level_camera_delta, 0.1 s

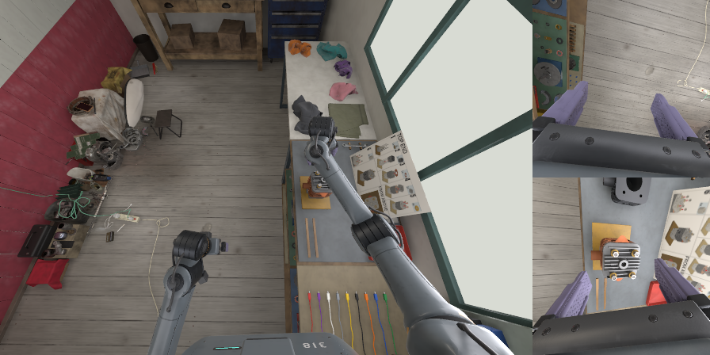R 231 653 383, 27 96 6, 93 -28 26, 94. L -203 720 26, 0 100 0, -100 0 -3, 94. Base. Head -2 66. Camera 1008, 0 92 40, 100 0 0

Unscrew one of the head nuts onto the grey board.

R519520484502529511500 L500500500 B500500500
